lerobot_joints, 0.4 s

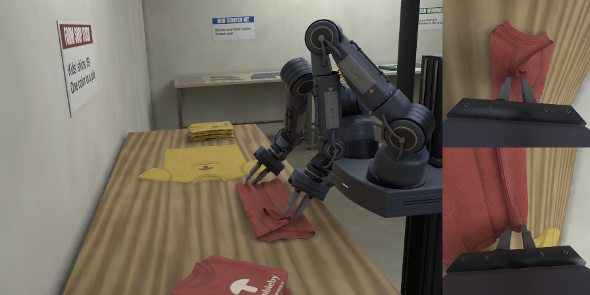R joints -43 80 -57 138 -16 -63 -43, 429 -211 30, 70 0 -71, 71 0 70, 22. L joints -42 54 -23 142 23 -35 -86, 361 110 38, 51 0 -86, 86 0 51, 22. Torso joints 563. Base. Camera 679 1285 588, -9 -96 -27, -99 11 -5
{"right_j1.pos": -42.7, "right_j2.pos": 80.4, "right_j3.pos": -57.1, "right_j4.pos": 138.0, "right_j5.pos": -16.0, "right_j6.pos": -63.1, "right_j7.pos": -43.0, "right_grip.pos": 20, "left_j1.pos": -41.7, "left_j2.pos": 54.3, "left_j3.pos": -22.7, "left_j4.pos": 141.7, "left_j5.pos": 23.0, "left_j6.pos": -35.1, "left_j7.pos": -85.8, "left_grip.pos": 20, "t1.pos": 562.5, "forward.pos": 0.0, "left.pos": 0.0, "turn_left.pos": 0.0}

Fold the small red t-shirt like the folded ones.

{"right_j1.pos": -47.4, "right_j2.pos": 69.8, "right_j3.pos": -62.8, "right_j4.pos": 142.4, "right_j5.pos": -30.1, "right_j6.pos": -53.0, "right_j7.pos": -39.8, "right_grip.pos": 24, "left_j1.pos": -48.8, "left_j2.pos": 45.2, "left_j3.pos": -29.3, "left_j4.pos": 142.4, "left_j5.pos": 27.0, "left_j6.pos": -19.3, "left_j7.pos": -91.6, "left_grip.pos": 26, "t1.pos": 562.6, "forward.pos": 0.0, "left.pos": 0.0, "turn_left.pos": 0.0}
